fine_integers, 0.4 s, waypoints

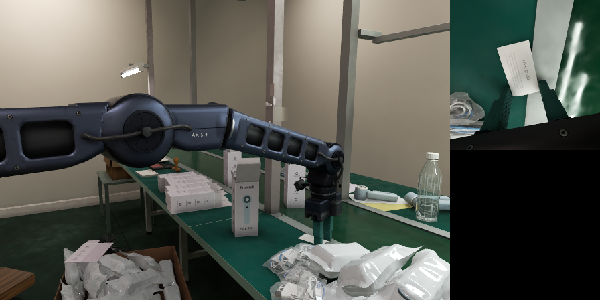R 785 739 14, 4 2 -100, 46 89 4, 41. Camera 777 -113 382, -29 94 -15, 95 30 0
78501,73924,1387,7355,30232,500,4115

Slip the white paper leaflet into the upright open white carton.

78501,73924,4587,7404,30204,543,4087
